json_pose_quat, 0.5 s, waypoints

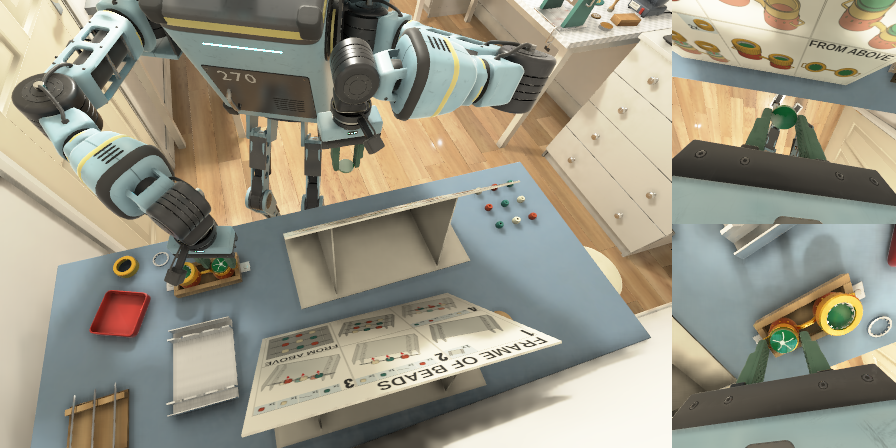R 549 3 55, 0 1 -100, 15 -99 -1, 45. L 339 248 187, -1 1 -100, 35 -94 -1, 34. Base. Camera 778 266 691, -49 -3 -87, -13 99 4
{"right": {"position": [0.549, 0.003, 0.055], "rotation": [0.005, -0.997, -0.073, -0.002], "gripper": 0.045}, "left": {"position": [0.339, 0.248, 0.187], "rotation": [0.003, -0.984, -0.177, 0.003], "gripper": 0.034}, "base": [0.000, 0.000, 0.000]}

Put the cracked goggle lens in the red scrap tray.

{"right": {"position": [0.549, 0.003, 0.058], "gripper": 0.038}, "left": {"gripper": 0.032}}
